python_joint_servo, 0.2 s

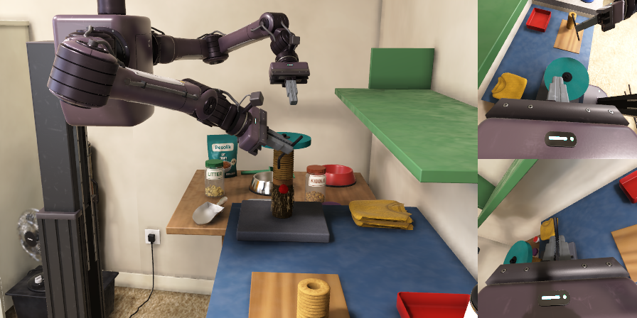R joints 87 75 -108 137 -11 -42 131, 506 -144 284, 82 30 -48, 1 -85 -52, 6. L joints 84 55 -68 100 -69 23 64, 529 106 360, 13 -68 -72, -98 -19 0, 0. Torso joints 847. Base. Camera 468 -1263 556, -7 96 -26, 100 7 0
right.servo_j([1.512, 1.312, -1.877, 2.393, -0.184, -0.738, 2.279])
right.gripper.move(0.006)
left.servo_j([1.469, 0.957, -1.193, 1.752, -1.196, 0.399, 1.111])
left.gripper.move(0.000)
torso.move(0.847)
base.move(0.000, 0.000, 0.000)

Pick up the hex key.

right.servo_j([1.404, 1.228, -1.900, 2.403, 0.159, -0.833, 2.252])
right.gripper.move(0.000)
